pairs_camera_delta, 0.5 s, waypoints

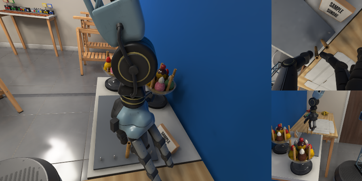R -20 170 393, -7 83 55, 74 42 -53, 20, tips 0 -24 176, 30 124 157, 0 20 178, -30 125 157. Camera 462, 12 -80 -59

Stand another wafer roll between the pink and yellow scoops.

position x=+0 y=+1 z=+0 rotation rx=+0.0 ry=+0.1 rz=-0.1 grip=-20 thumb thumb_x=+0 thumb_y=+9 thumb_z=+0 index index_x=+0 index_y=-1 index_z=+1 middle middle_x=+0 middle_y=-11 middle_z=+0 ring ring_x=+0 ring_y=+0 ring_z=+0
